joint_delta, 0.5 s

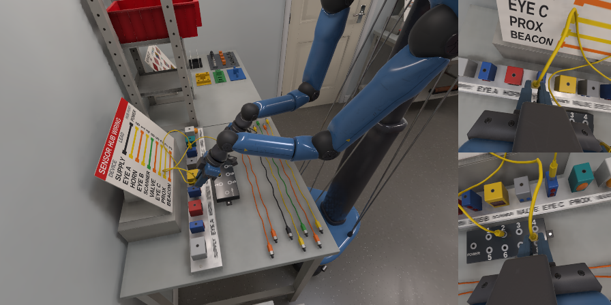R joints -20 2 98 -12 -66 21, 553 -93 100, 57 0 -82, 1 -100 0, 16. L joints -13 20 80 -8 -67 14, 674 104 141, 57 0 -82, 0 -100 0, 16. Torso joints 817. Base. Camera 598 640 814, -7 -70 -71, -98 17 -7

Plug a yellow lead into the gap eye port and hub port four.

R511532415501555498484 L484535403486558528484 B500500500
